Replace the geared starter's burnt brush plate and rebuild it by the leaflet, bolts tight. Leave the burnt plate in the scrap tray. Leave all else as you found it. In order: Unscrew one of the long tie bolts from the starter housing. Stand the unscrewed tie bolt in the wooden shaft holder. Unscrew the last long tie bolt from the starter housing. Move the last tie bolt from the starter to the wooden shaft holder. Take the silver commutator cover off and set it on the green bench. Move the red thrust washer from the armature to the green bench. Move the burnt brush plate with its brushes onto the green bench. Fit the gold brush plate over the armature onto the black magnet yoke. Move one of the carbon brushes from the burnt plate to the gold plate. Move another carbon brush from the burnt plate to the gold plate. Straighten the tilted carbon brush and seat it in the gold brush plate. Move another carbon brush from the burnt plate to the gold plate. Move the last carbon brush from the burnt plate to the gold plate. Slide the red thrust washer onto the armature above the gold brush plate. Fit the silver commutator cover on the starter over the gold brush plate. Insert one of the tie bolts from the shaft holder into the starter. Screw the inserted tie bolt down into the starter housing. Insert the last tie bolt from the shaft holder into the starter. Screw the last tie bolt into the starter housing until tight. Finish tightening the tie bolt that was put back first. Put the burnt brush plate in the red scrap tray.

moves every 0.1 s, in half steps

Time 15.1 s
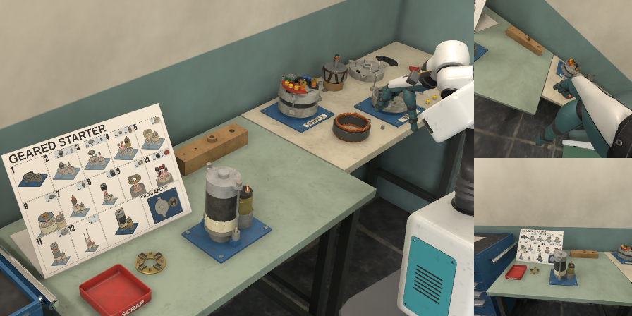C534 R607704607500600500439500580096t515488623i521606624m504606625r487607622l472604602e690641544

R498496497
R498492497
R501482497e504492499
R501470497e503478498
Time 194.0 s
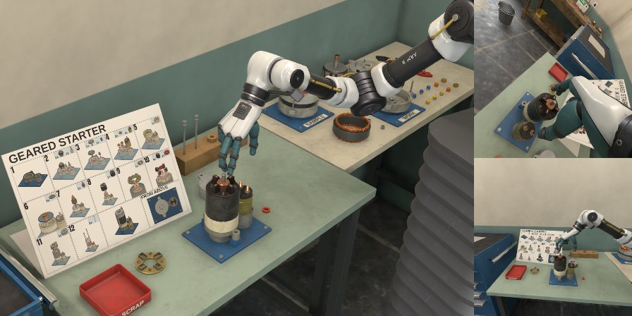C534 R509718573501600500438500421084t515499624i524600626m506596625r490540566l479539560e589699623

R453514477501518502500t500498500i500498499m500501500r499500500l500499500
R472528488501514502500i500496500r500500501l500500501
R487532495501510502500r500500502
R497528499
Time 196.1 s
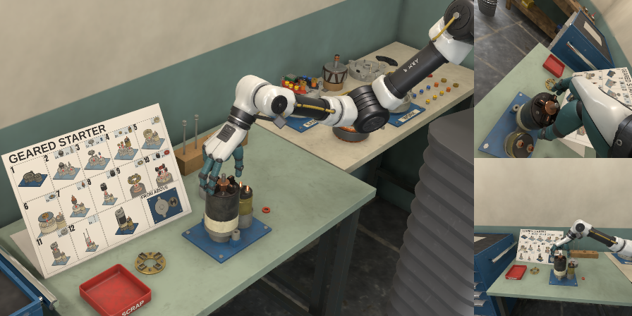C534 R501732570500600500430500429084t515497625i523597626m506596625r490540566l479539559e590703612

hold
hold
hold
Rt500504500i500496500m500495500
hold
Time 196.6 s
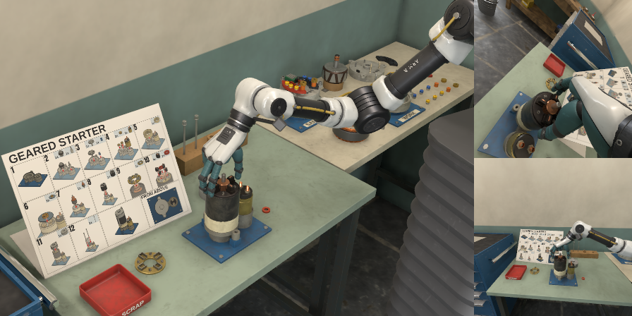C534 R501733570500600500430500429083t515498625i523596626m506596625r490540566l479539559e590703612

Rt500504500i500496500m500495500
Rt500504500i500496500m500495500
Rt500504500m500495500
Rt500504500i500496500m500495500
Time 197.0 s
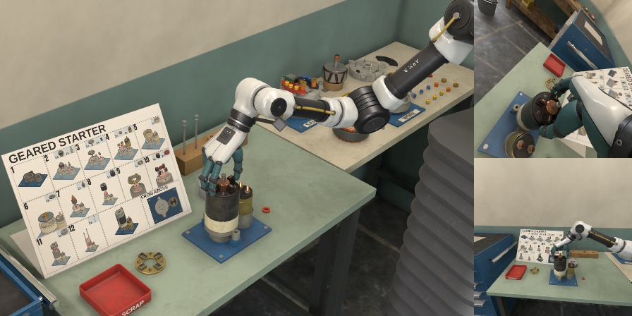C534 R501733570500600500430500429071t515504625i523590626m506589625r490540566l479539559e590703612

Rt500504500i501496500m500495500
Rt500504500m500501500
Rt500500499i500496500m500501500
Rt500502500i499500500m500498500
Rt500506500i499498500m500495500r500500498l500500499
Rt501512500i500496500m500493499r500500497l501500497
Ri500495500
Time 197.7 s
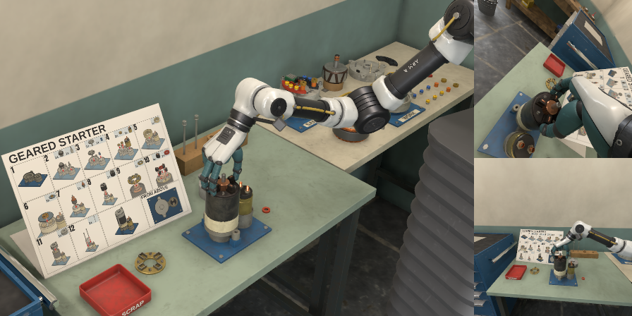C534 R501733570500600500430500429066t515507624i523588626m506587625r490540565l479539558e590703612

Rt501512500i500493500m500493499r500500497
Rr500500497l500500498
Rl500500498
Rr500500497l500500498
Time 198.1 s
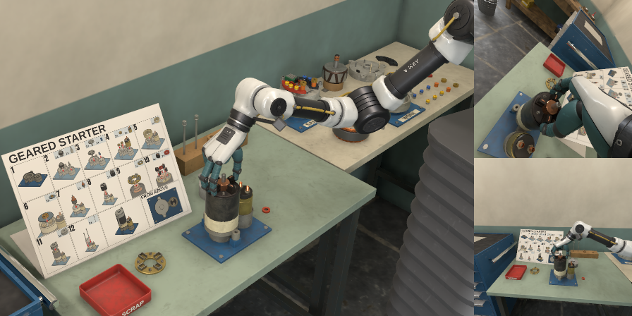C534 R501733570500600500430500429064t515508625i524587625m506586625r490540561l479539555e590703612

Rr500500497l500501498
hold
Rr500501498l500501498
R504490499
R504476499
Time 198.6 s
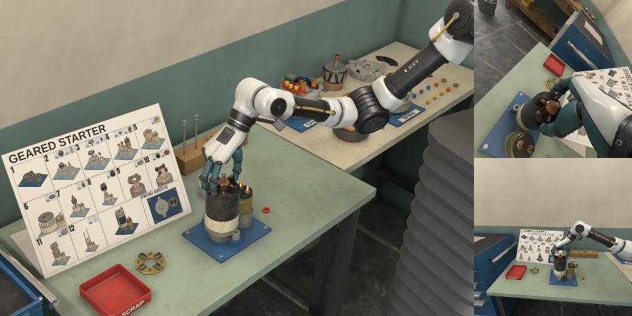C534 R501733570500600500430500429064t515508625i524587625m506586625r490540558l478541553e590703612

R504460499r499501499l500501498
R502448499
R502446499
R503448501i498493500r500501499
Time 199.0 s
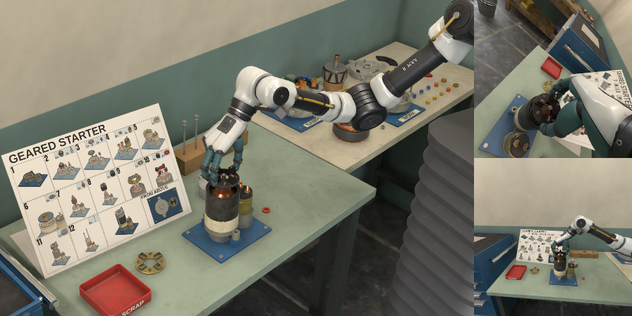C534 R501725570500600500430500429063t515508625i525587625m506585625r490541557l478542551e588701613

R511454505
R521462512500498500500
R536474528500496500500
R554484540500496500500
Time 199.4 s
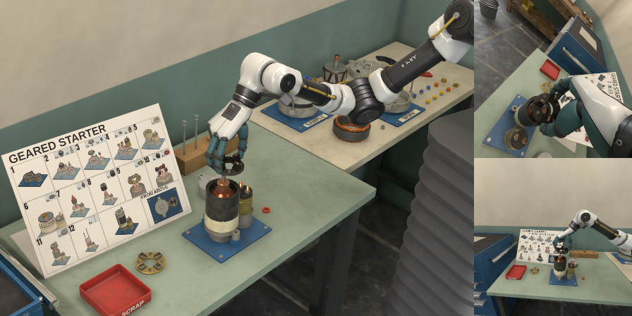C534 R504718572500600500431500428063t515508625i524588625m506584625r490542556l478542551e588699619

R571500551500494500500
R583520554500492500500
R585542553500492500500
R579558548499494498500
